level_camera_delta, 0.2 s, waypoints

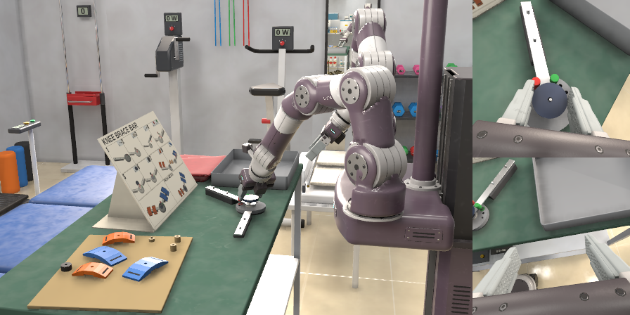R 245 479 1812, -62 77 15, 22 0 97, 94. L 32 560 1628, -21 72 66, 95 -1 31, 49. Base. Camera 614, 0 26 96, 100 2 0

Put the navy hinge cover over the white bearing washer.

R500500500 L500507500500500500492 B500500500
